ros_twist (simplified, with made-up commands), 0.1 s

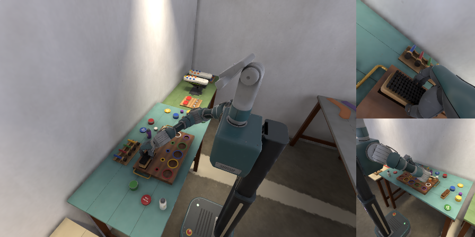R 498 8 867, 0 1 -100, 100 0 0, 41, tips 15 18 124, 24 74 126, 6 74 125, -10 42 56, -22 42 51. Base. Camera 84 564 1754, 28 -71 -64, -92 -39 3

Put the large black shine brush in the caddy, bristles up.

twist: {linear: {x: 0.001, y: -0.001, z: -0.034}, angular: {x: 0.00, y: 0.00, z: 0.00}}
gripper: {position: 0.026}
thumb: {thumb_x: 0.000, thumb_y: 0.000, thumb_z: 0.000}
index: {index_x: 0.000, index_y: 0.000, index_z: 0.000}
middle: {middle_x: 0.000, middle_y: 0.000, middle_z: 0.000}
ring: {ring_x: 0.000, ring_y: 0.000, ring_z: 0.000}
little: {little_x: 0.000, little_y: 0.000, little_z: 0.000}
cmd_vel: {linear: {x: 0.000, y: 0.000}, angular: {z: 0.00}}
